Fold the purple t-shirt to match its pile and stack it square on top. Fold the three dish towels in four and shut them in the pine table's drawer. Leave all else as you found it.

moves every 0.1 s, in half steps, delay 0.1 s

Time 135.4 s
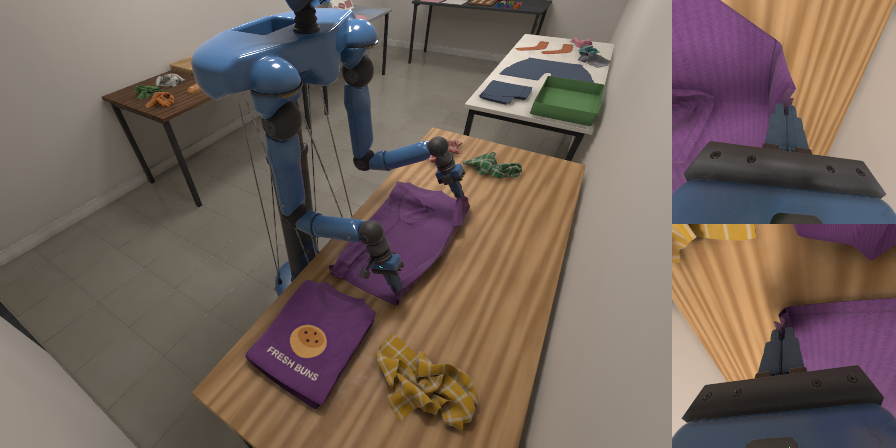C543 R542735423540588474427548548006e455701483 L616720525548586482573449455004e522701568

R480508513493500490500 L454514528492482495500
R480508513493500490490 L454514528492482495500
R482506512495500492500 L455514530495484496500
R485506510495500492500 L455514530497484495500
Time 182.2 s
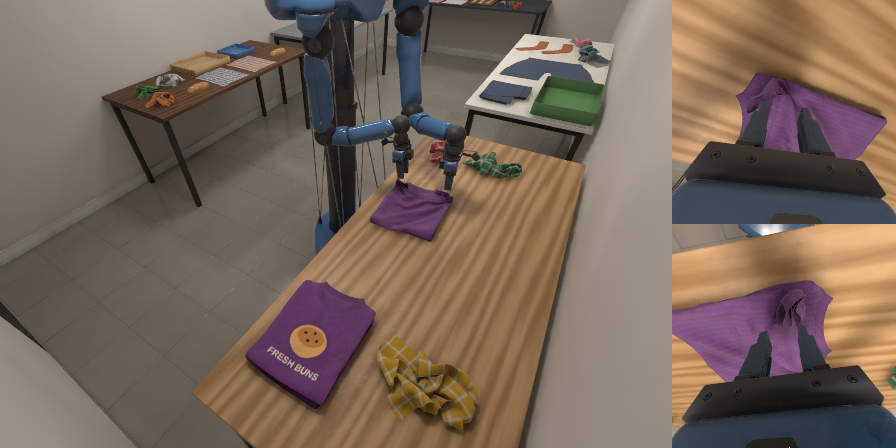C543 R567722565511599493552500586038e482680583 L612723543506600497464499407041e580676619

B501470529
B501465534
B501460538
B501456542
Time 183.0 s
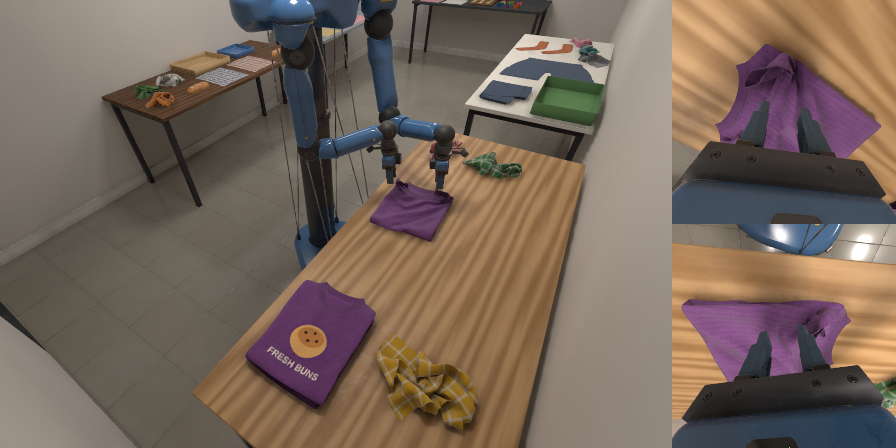C543 R552722555513599496528500596038e466680551 L601722546507600498489499401041e551676610

B503441557
B503440558
B503440559
B503440559
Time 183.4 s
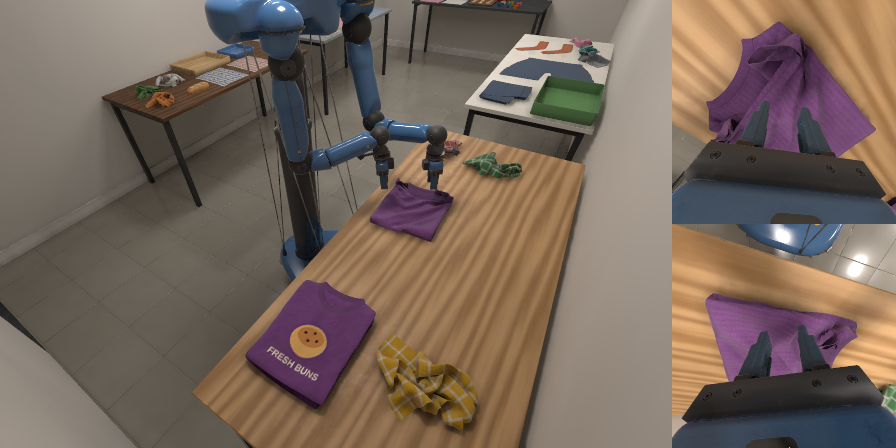C543 R545722547514599498513500599038e461680533 L595722546507600499505499400041e537676603

B503440558
B503441556
B503443554
B502446552
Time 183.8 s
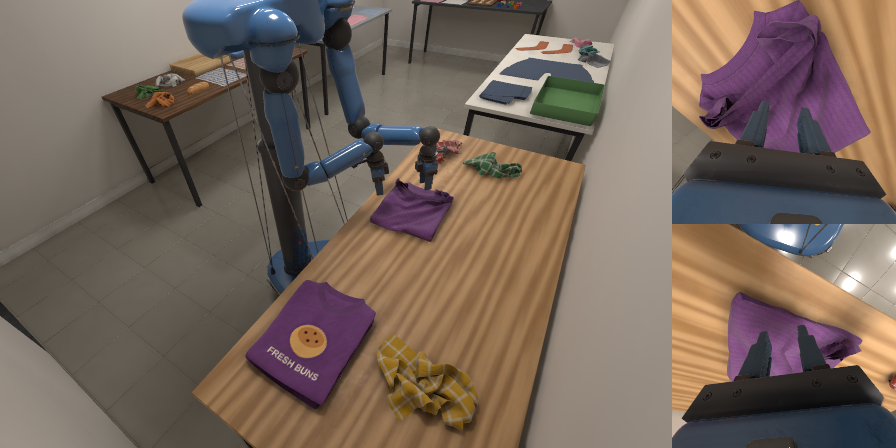C543 R538722535514599501493500600038e459680502 L587722544507600501525499403041e517676588

B502450549
B502453546
B502457542
B501462537
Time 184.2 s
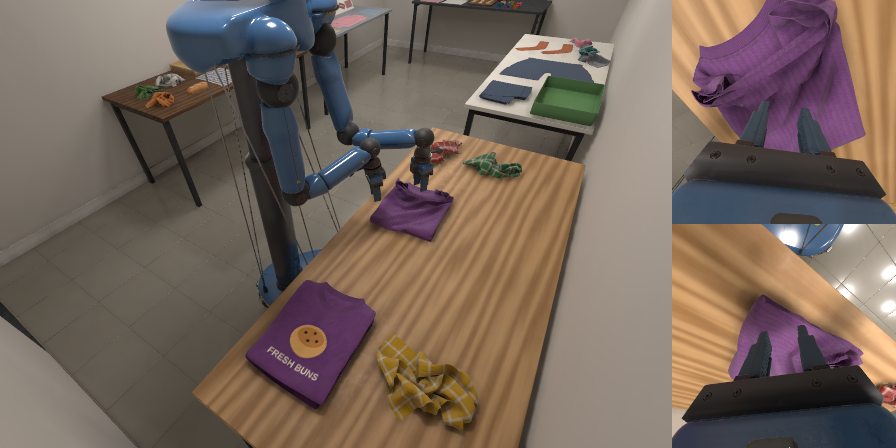C543 R534722528514599503480500598038e460680486 L582722543507600502537499407041e509676578

B501467532
B500472527
B500478522
B500484516
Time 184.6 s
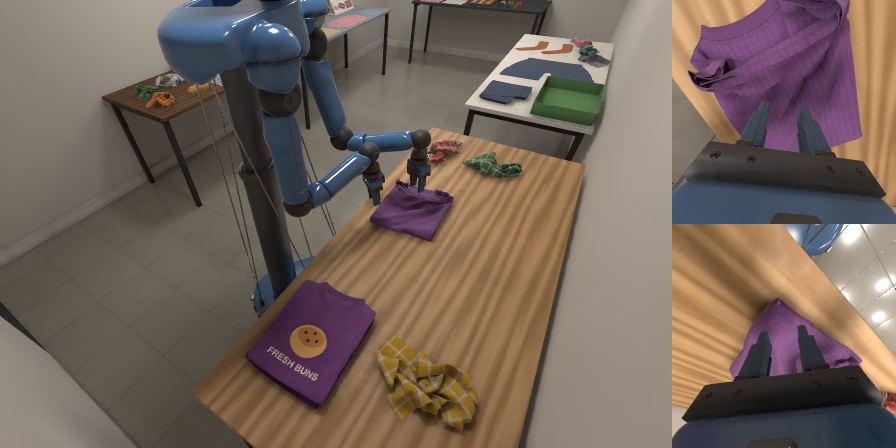C543 R533722521513599504470500596038e463680472 L579723541507600503546499411041e502676569

B500490510
hold
hold
hold
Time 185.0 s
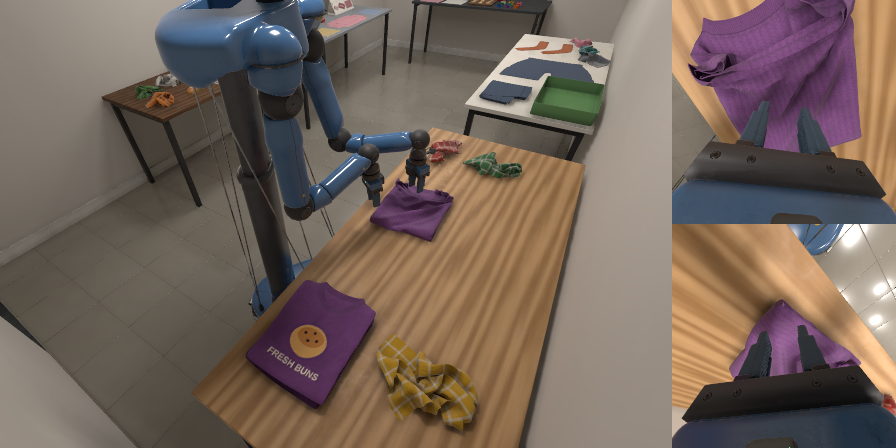C543 R532722520513599504468500595038e464680468 L578723541506600503548499412041e500676566

hold
hold
hold
R507500487500492500500 L496500500500494500500
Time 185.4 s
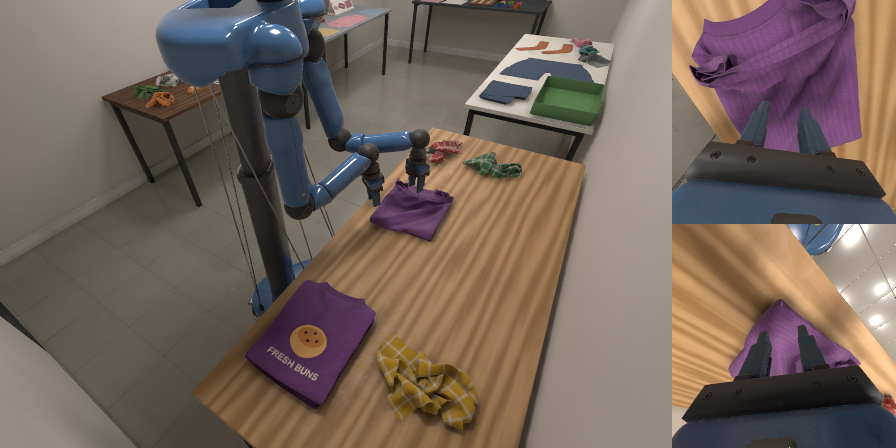C543 R532722520513599504468500595038e464680468 L578723541506600503548499412041e500676566

R514500478498484500500 L494500505498486500500
R519500470496478500500 L491500507498480500500
R524500463496472500500 L489498507498476500500
R528498461496470500500 L489498505496474500500
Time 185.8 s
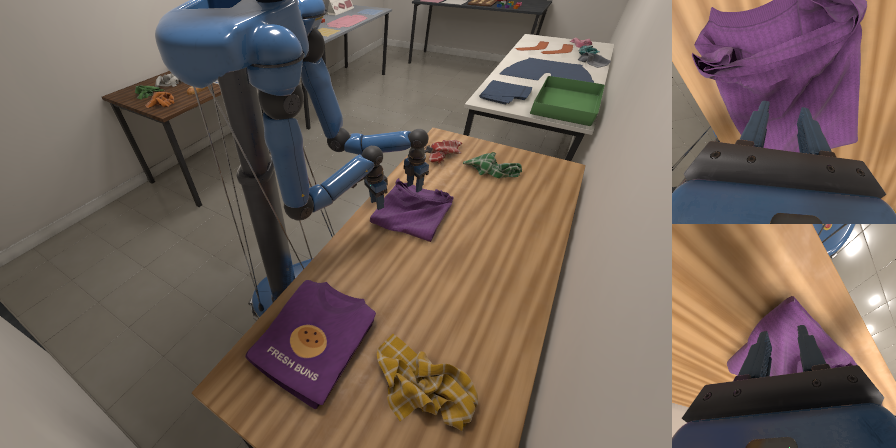C543 R536722515512599504455502589038e464680468 L576723542506600502558498418041e498676566

R528498461494470501500 L486500504496472500500
R526500463494470501500 L486500504498472500500
R526500467494470501500 L489498505498474500500
R527500469494470501500 L489498505498474500500
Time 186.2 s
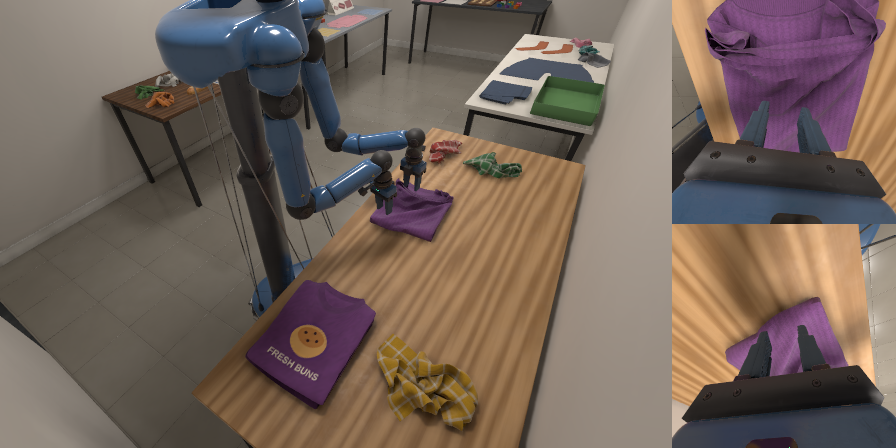C543 R543722506510599503433504574038e467679469 L573722543506600501575496434041e495677568

R527500469496470500500 L486500504496474500500
R527500471496470500500 L486500502496474500500
R525498473494470501500 L488500503498474500500
R525498473494470503500 L488500503498474500500
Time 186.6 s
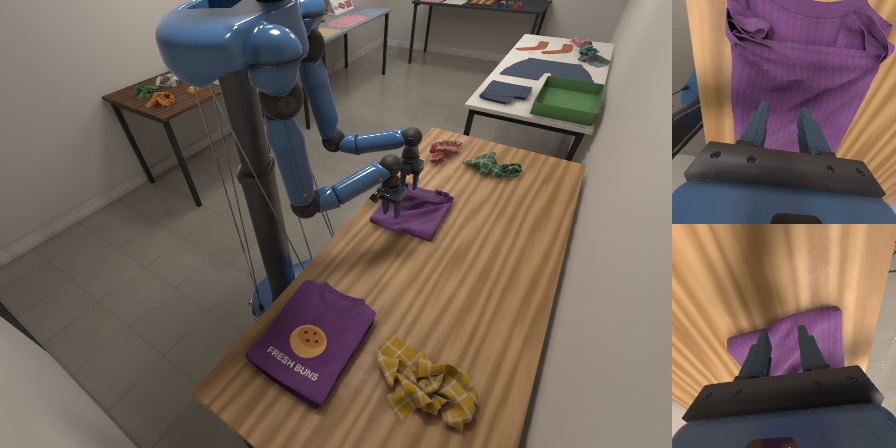C543 R548722500509600503419506559038e469679470 L571722544505600500586495449041e493678568

R525500475496470500500 L486500502498474500497
R526500477496470500500 L486500502496474500500
R524500479494470501500 L488500501496472500500
R524498479494470501500 L488500499498472500500
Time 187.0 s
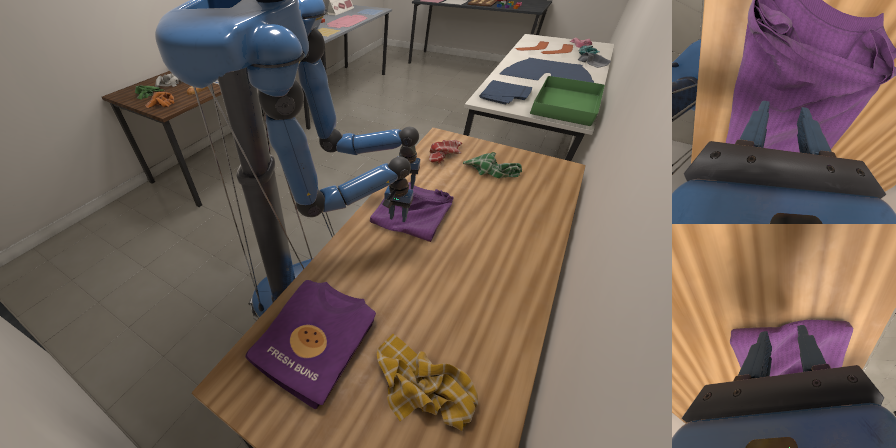C543 R554722494507600501407506535038e475679471 L568722545505600498596494471039e490678570

R522500479496470500500 L488498499498474500500
R522498481496470500500 L488498499496474502500
R520500484494470501500 L488500497496474502500
R520500484494470501500 L488500497498474500500
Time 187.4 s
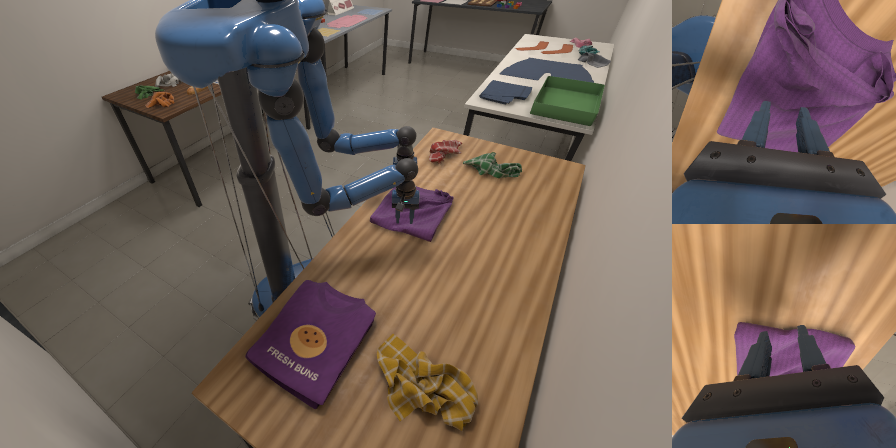C543 R559722490506600499401506515038e478678471 L565722544505600498599495489038e488679570

R521498486496470500500 L490500497498474498500
R519500488496470500500 L488500497496474500500
R517500488496470500500 L488500497496474500500
R515500488496470502500 L488500497498472500500
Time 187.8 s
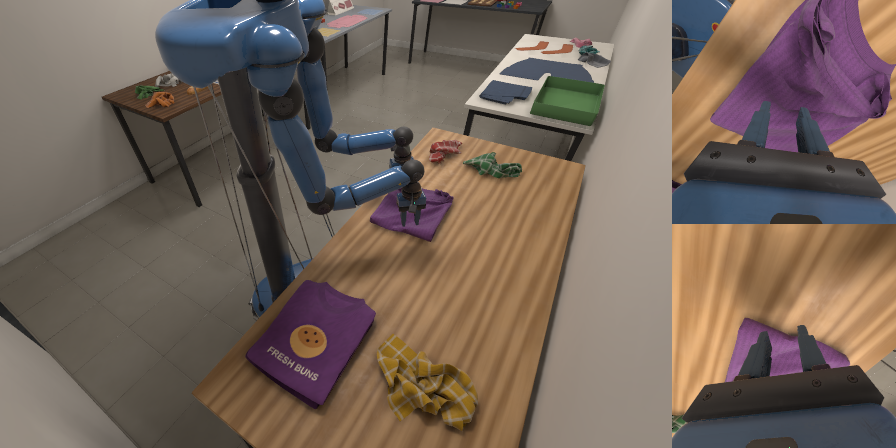C543 R564722486506600497401506488038e483677471 L562722544506600496599495512038e485679571

R515500490496472502500 L487500495498472502500
R517502494498470502500 L485502492500472502500
R520504498500470502500 L482506486500470502500
R520508500500470502500 L478508480500470504500
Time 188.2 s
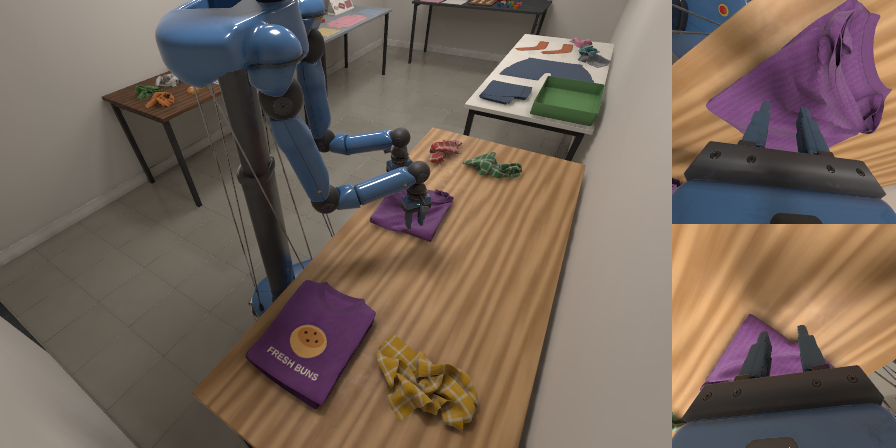C543 R567723485505600497405504468038e486676472 L560723542506600497595496532038e483679571

R521510504500470502500 L475510477500470504500
R521512508500470502500 L473514473500470502500
R523514511502470502500 L470516469500470502500
R524516513502470502500 L468516467500470504500
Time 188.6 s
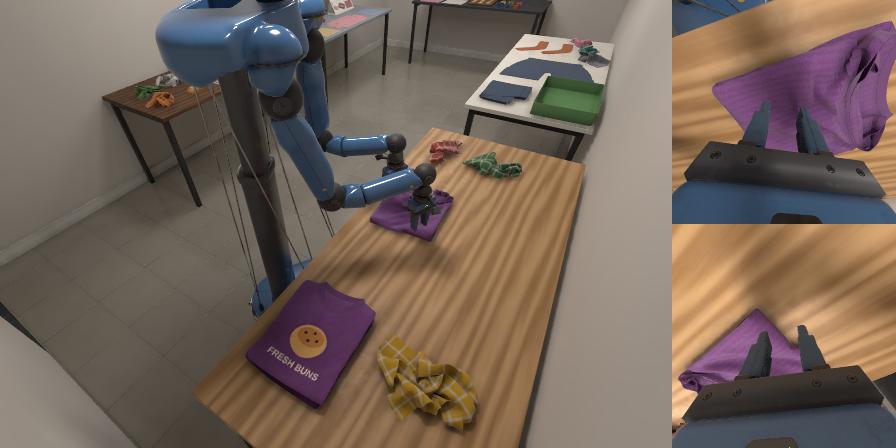C543 R572726486504600498415502447038e491675472 L554726536504600499585497553038e481679572

R524518515500470502500 L468518463500470504500
R524518517500470502500 L467518459498470502500
R524518519500470502500 L465520460498470502500
R525520521500470502500 L465520458500470502500
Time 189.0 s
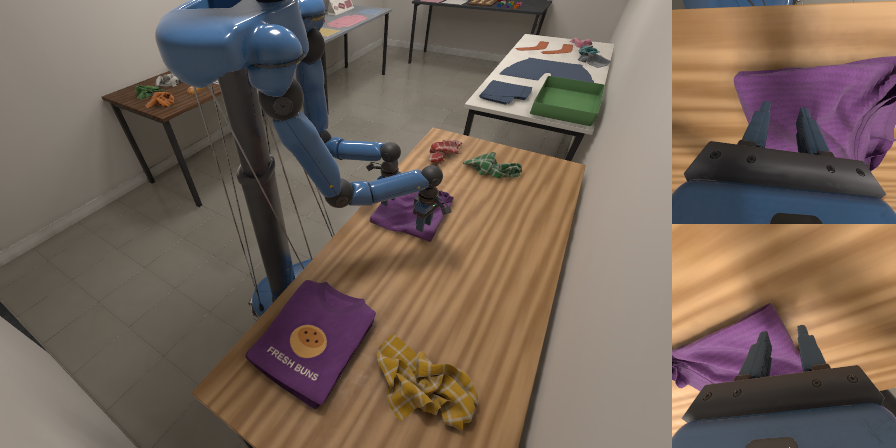C543 R577730490502600500430501429038e497673474 L547730528502600499570499571038e479679572

R523518524500470502500 L465520458500470502500
R518514518500476502500 L472514467500476502500
R511510511500486500500 L481510478498484502500
R505504506500494500500 L493504489498492502500
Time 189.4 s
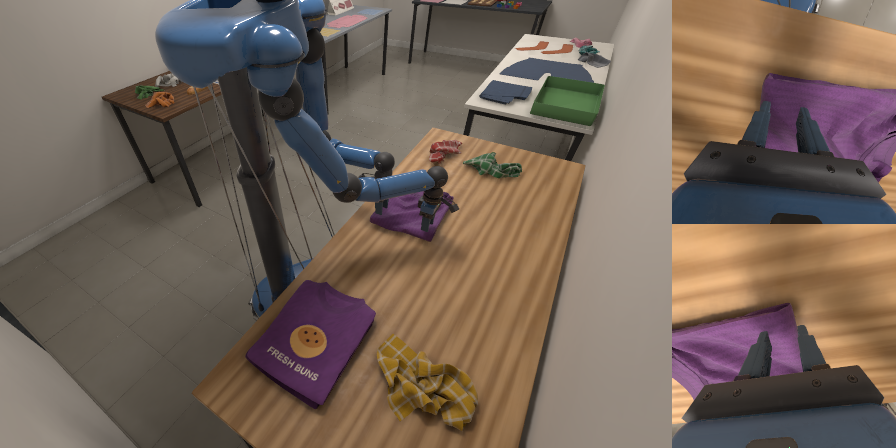C543 R582734494500600500446500416038e504669477 L540734519501600500553500585038e479679571

hold
hold
R500500500
L500500500
R500506502502498500500 L500506500
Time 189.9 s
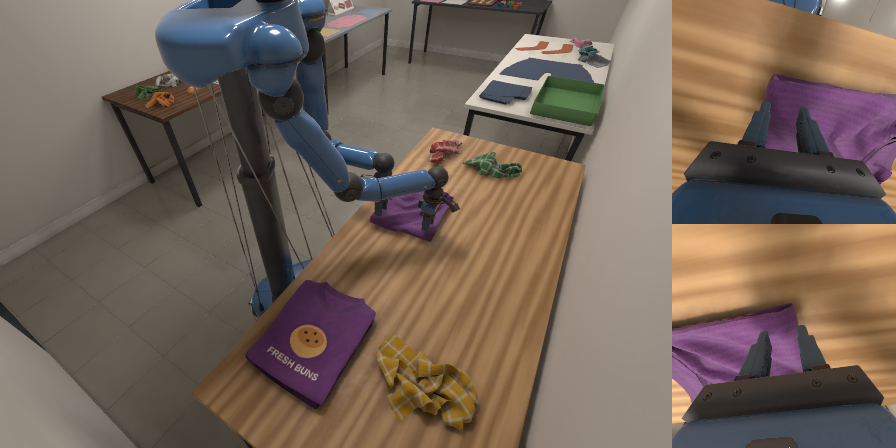C543 R582734494500600500447500415038e505669477 L539734519500600500553500585038e479679571

R500512504 L500512500500498500503
R498516504 L502516500
R498520504500498500503 L504520500
R499524506 L504522500500498500500
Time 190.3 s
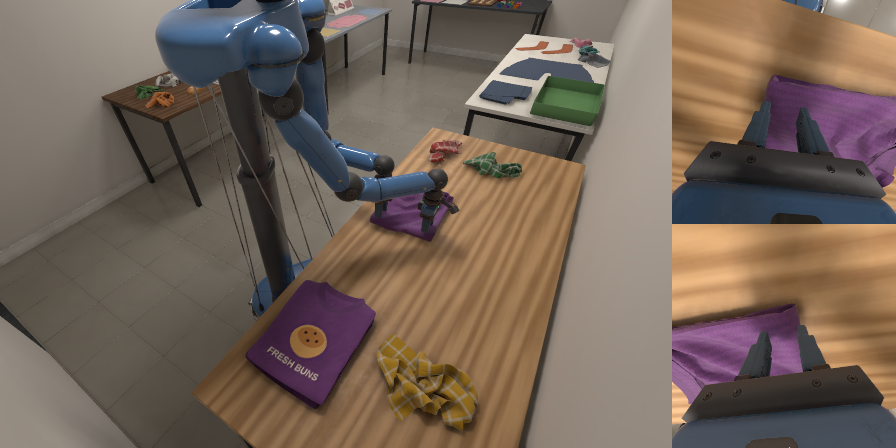C543 R582738495500600501448500414038e505669477 L540738519500600500552500585038e479679571

R499522506500498500505 L504522500500498498505
R499522506 L502522500500498498500
R498522504500498498500 L502522500500498500500
R498518504 L502518500
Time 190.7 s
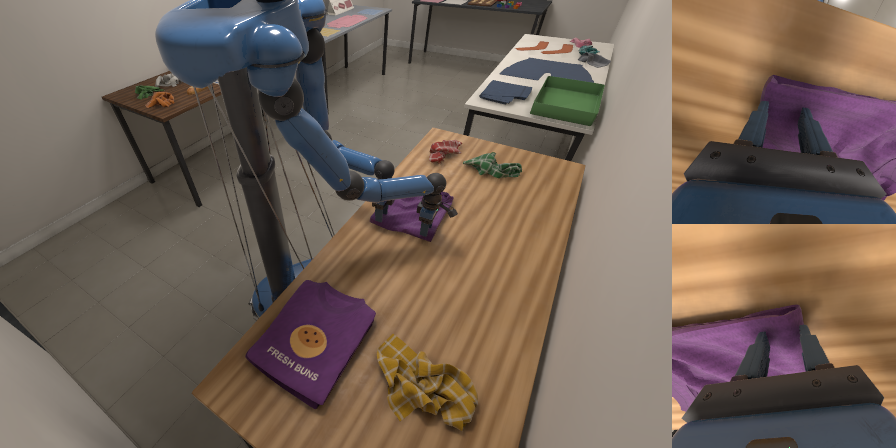C543 R582742497500600501449500414043e506668478 L540742519500600500550500586043e479679571

R498512502500498500500 L502512500
R500504502
hold
hold
hold
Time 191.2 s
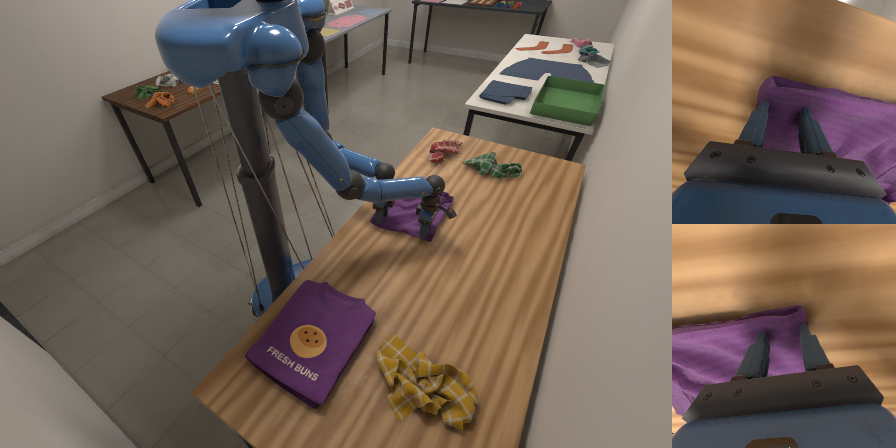C543 R582745497500600500450500413043e506668478 L541744519500600500550500586043e480679570

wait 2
R500502500
L500504500
R500504500
L500504500
hold
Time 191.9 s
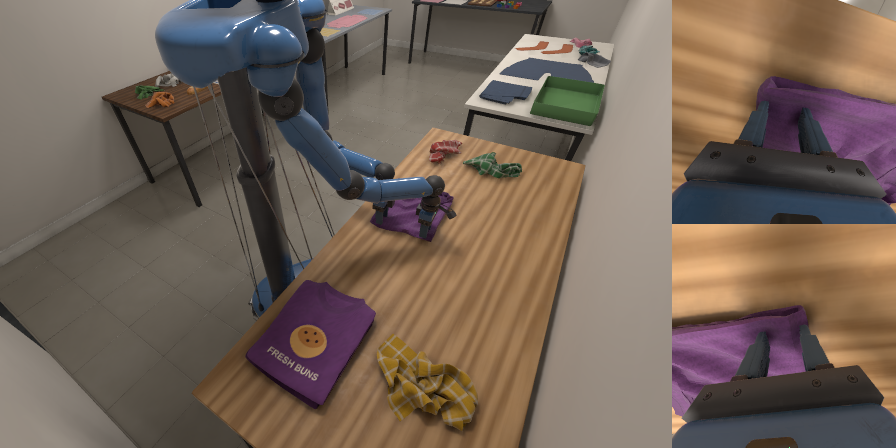C543 R582745497500600500450500413043e506668478 L541745519500600500550500586043e480679570

R502502500 L500504500
R500504500
L500506502
R500504500
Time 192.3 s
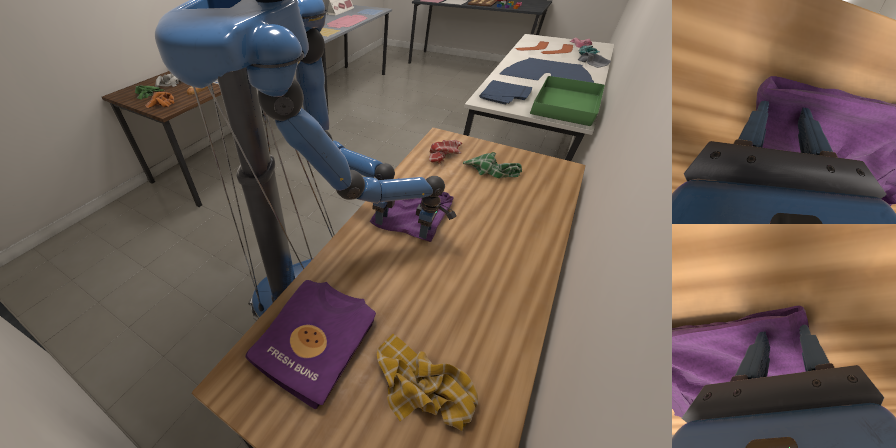C543 R582745497500600500450501413043e506668478 L541745519500600500550500586043e480679570

hold
R500504500500500500494 L500504500500500500494
L500506500
R500504500
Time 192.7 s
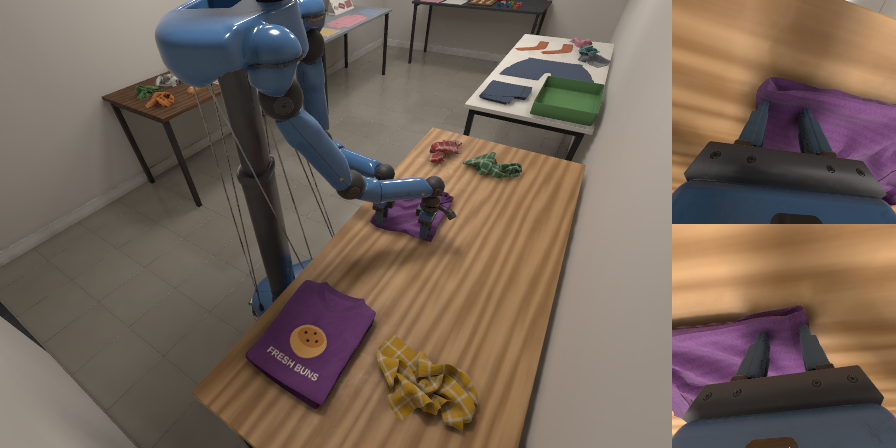C543 R582746497500600500450501413043e507668478 L541746519500600500550500586043e480679570

R500506500
L500506500
hold
R500506500500500500495 L500504500500500500495
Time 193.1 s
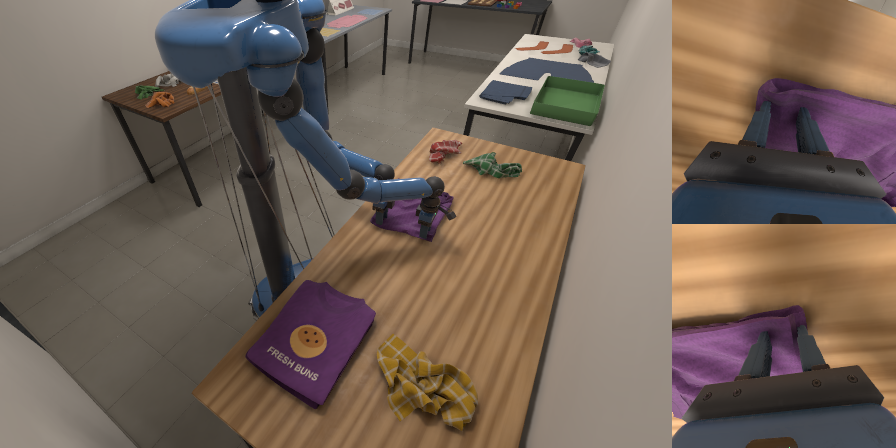C543 R582746497501600500450501413038e507668478 L541746519500600500550500586038e480679570

hold
L500506502
hold
R500506500500500502495 L500506500500500500495
hold
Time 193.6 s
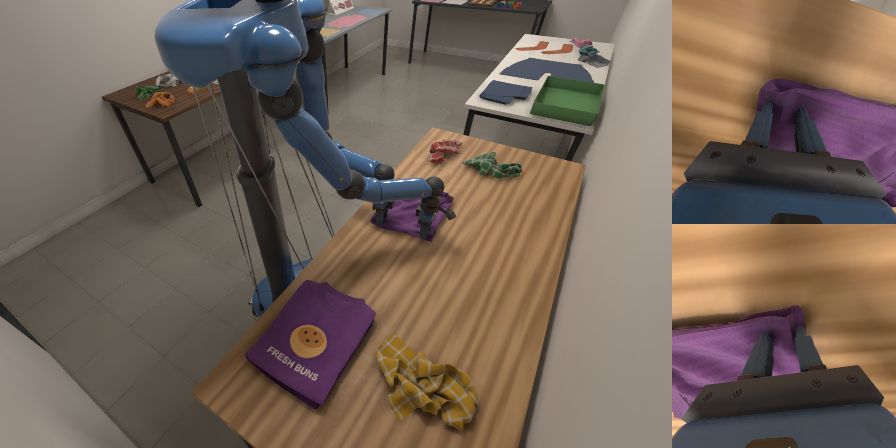C543 R582746497501600500450501413029e507667478 L541746519501600500550500586030e480679570

hold
R500506498
R500506498500500500493 L500506502500500502493
hold
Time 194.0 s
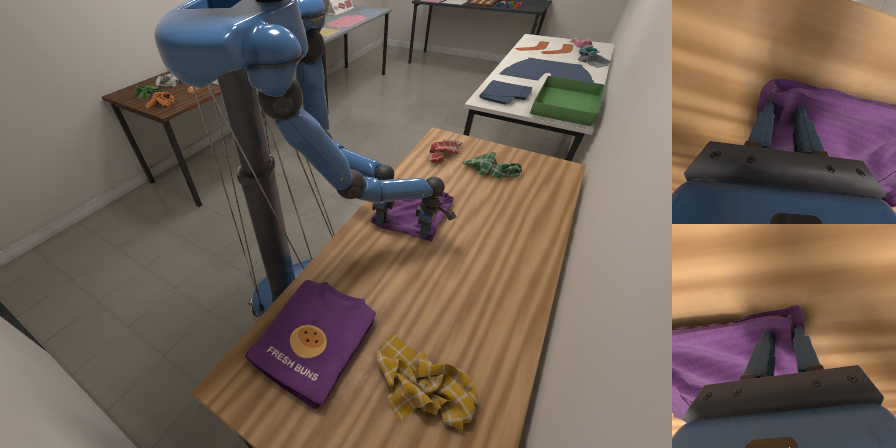C543 R582746497500600501450501413024e507667478 L541746519501600500550500586024e480679570

R500506500
R502500500 L502500500
hold
hold
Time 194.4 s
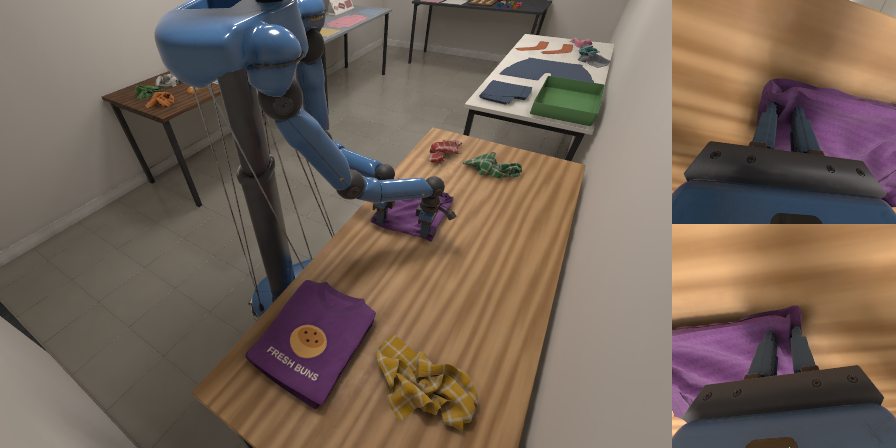C543 R582746497500600500450501413023e507668478 L541746519500600500550500587023e480679570

hold
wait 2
R502496500500500500490 L500494502500500500490
R502486502500500500490 L500486504500500500490
R502476502500500500490 L501476506500500500490
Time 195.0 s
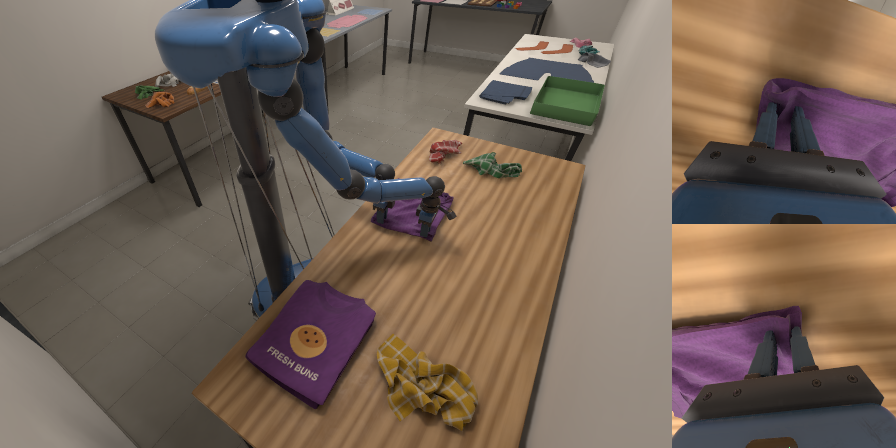C543 R582745497500600500450501413023e507668478 L541745519500600500550500587021e480679570

R502468504 L501468506500500500493
R503466506 L501466506500500500493
R505466506498500500493 L503466508500500500493
R505466506498500500493 L505466508502498500495
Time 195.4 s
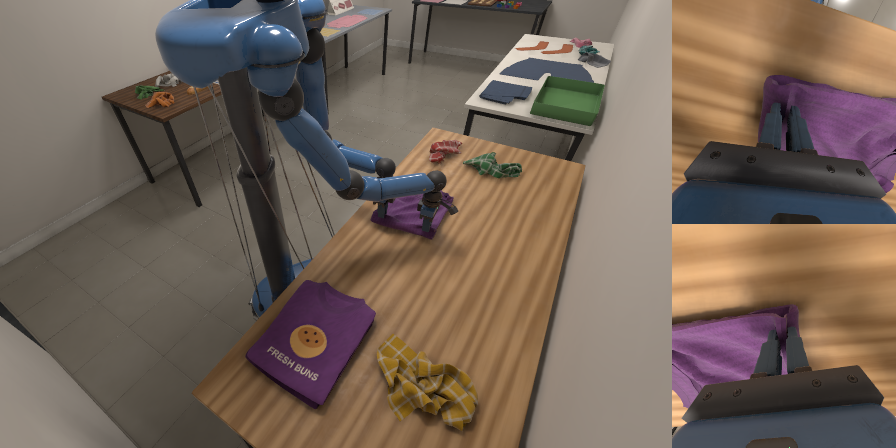C543 R583739498500600501450501413013e506668478 L541739520500600500550500586011e479679571

R507466509 L505466508
R507468509 L505468509500500500500
R507468509 L505470511
R507474509 L505474509500500500490
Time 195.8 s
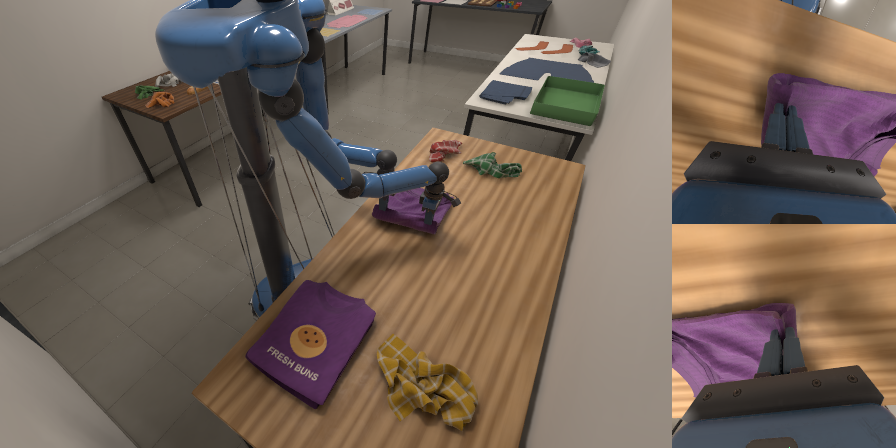C543 R584732499500600500450500413008e507667479 L542732522500600500550500587006e479679571

R505482508 L505482506
L502492502
R500498500
hold
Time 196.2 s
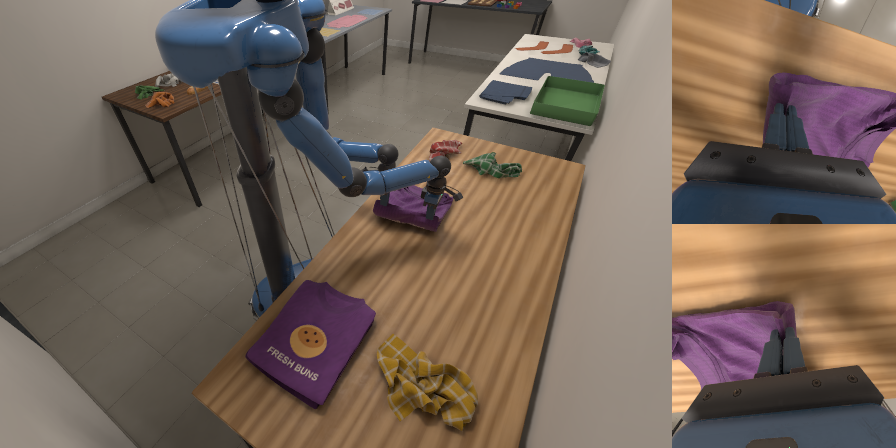C543 R585728501500600500450500413008e508667480 L543728524500600500549500587005e480679571

hold
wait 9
R500498500 L500498500
R500486500e500486500 L500486500e500488500
R500470500e500468500 L500470500e498470500
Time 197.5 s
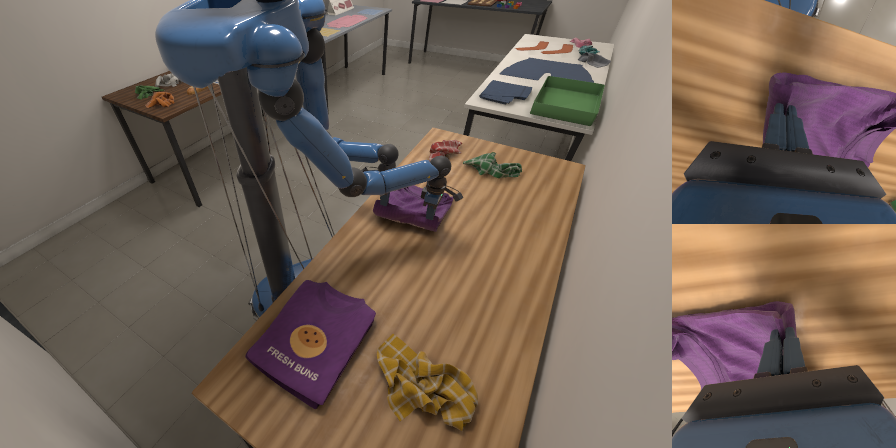C543 R585727501500600500450500413008e508667480 L543727524500600500549500587005e480679571

R500456500e500458500 L500456500e500458500
R498450500e500458500 L498450500e500458500
R498450500e500460500 L498450500e500460500
R500456500e500460500 L500456500e500460500
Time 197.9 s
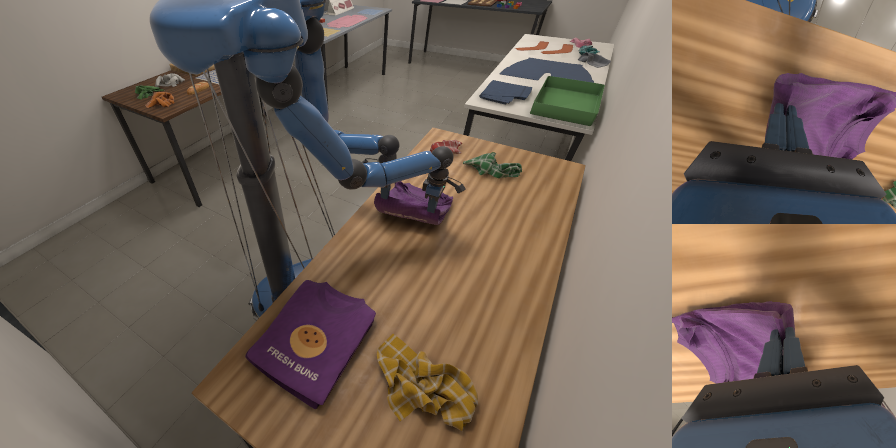C543 R585717501500600500450500413008e508659480 L543717524500600500549500587005e480671571

R500468500e502460500 L500468500e498460500
R500486500e502472500 Le498472502
hold
hold
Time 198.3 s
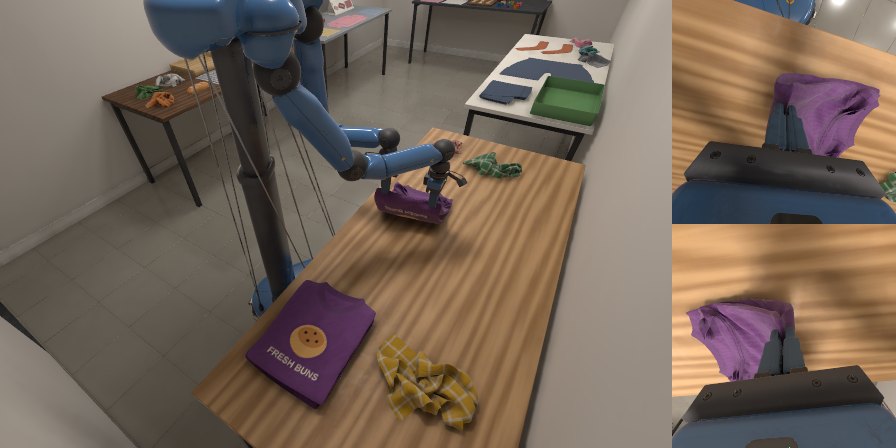C543 R585712501500600500450500413008e508650480 L543712524500600500549500587005e480663571

hold
hold
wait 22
R500496498 L500496500
R499484494502504500500 L504484500500504498500
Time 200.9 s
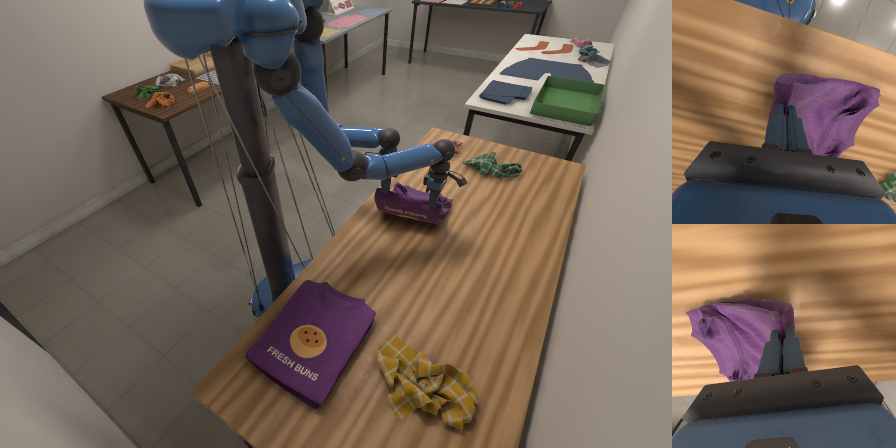C543 R585712501500600500450500413008e508651480 L543712524500600500549500587005e479663571

R501472490502508500500 L508470499498508496500
R504458483502510500500 L512458499495510494500
R504448479502512500500 L516450498495512492500
R504446477502512498500 L518446498495512492500
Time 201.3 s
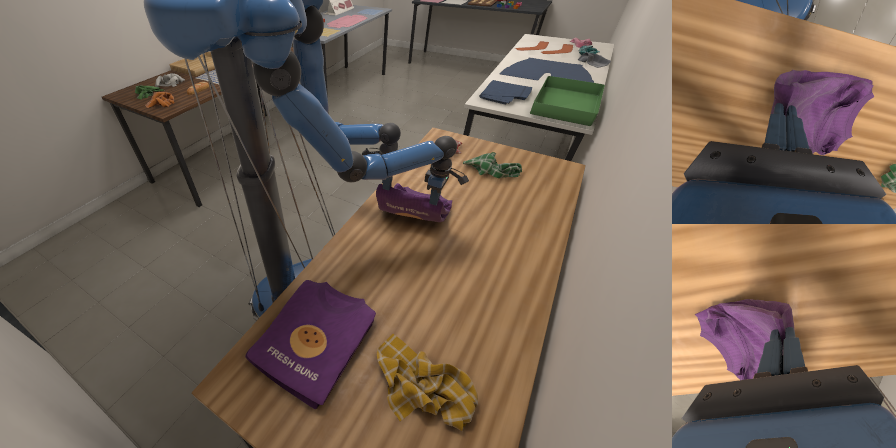C543 R586706499500600501446501416008e508651479 L545706524503600498554500584005e480663571

R502450478502512498500 L516448500497514494500
R500454480502514498500 L516454500497514492500
R502456480502514496500 L518458498499514490500
R502458480501516494500 L520460498503516488500
